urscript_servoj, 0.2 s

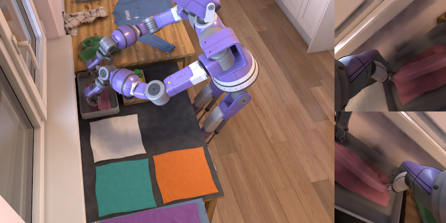R joints 64 33 -44 82 31 -66 33, 608 -209 43, -5 0 -100, 100 -1 -5, 0, tips 16 41 125, 22 52 126, 5 51 126, -13 47 122. L joints 86 9 -75 63 33 -66 58, 633 -12 59, -4 1 -100, -100 1 4, 0, tips 13 -42 124, 22 -50 126, 4 -50 126, -13 -47 122. Torso joints 454. Base. Camera 519 1186 1392, -14 -61 -78, -97 23 -1
servoj([1.1229, 0.5820, -0.7647, 1.4326, 0.5392, -1.1562, 0.5822]) # right
rq_move(255) # right
set_thumb([0.016, 0.041, 0.125]) # right
set_index([0.022, 0.052, 0.126]) # right
set_middle([0.005, 0.051, 0.126]) # right
set_ring([-0.013, 0.047, 0.122]) # right
servoj([1.5080, 0.1525, -1.3140, 1.1027, 0.5747, -1.1598, 1.0136]) # left
rq_move(255) # left
set_thumb([0.013, -0.042, 0.124]) # left
set_index([0.022, -0.050, 0.126]) # left
set_middle([0.004, -0.050, 0.126]) # left
set_ring([-0.013, -0.047, 0.122]) # left
set_torso([0.454])
set_base([0.000, 0.000, 0.0000])

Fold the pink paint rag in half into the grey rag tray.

servoj([1.1536, 0.5480, -0.7737, 1.3500, 0.5572, -1.1495, 0.5461]) # right
rq_move(254) # right
set_thumb([0.021, 0.087, 0.098]) # right
set_index([0.017, 0.022, 0.111]) # right
set_middle([0.005, 0.037, 0.118]) # right
set_ring([-0.013, 0.048, 0.122]) # right
servoj([1.5089, 0.0988, -1.3044, 0.9633, 0.6089, -1.1016, 0.9485]) # left
rq_move(254) # left
set_thumb([0.021, -0.082, 0.098]) # left
set_index([0.018, -0.024, 0.111]) # left
set_middle([0.005, -0.035, 0.118]) # left
